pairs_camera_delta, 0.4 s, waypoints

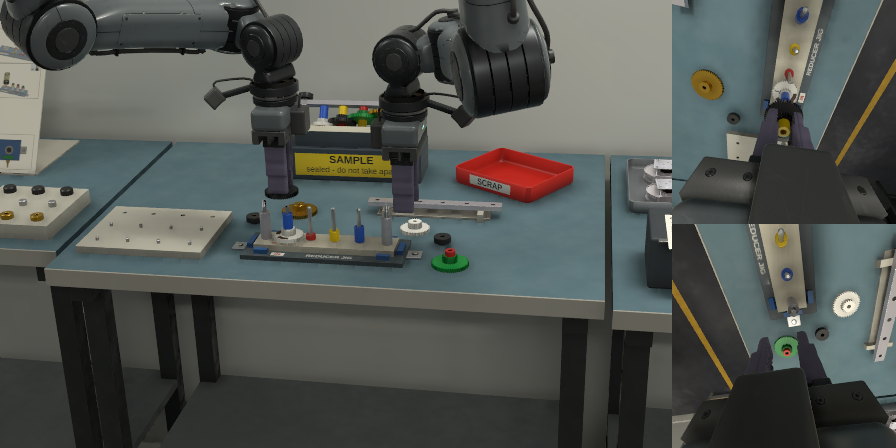R 100 -36 1590, 4 92 39, 22 -39 89, 34. L -81 -62 1643, 4 92 39, -21 39 -89, 18. Base. Camera 693, -4 -92 -39

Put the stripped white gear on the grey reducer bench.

R: position x=-88 y=-12 z=+26 rotation rx=+0.0 ry=-0.1 rz=-0.3 | L: position x=-94 y=-4 z=+21 rotation rx=-0.2 ry=-0.1 rz=+0.1 grip=-18 | base forward=-1 left=+0 turn_left=+0.0
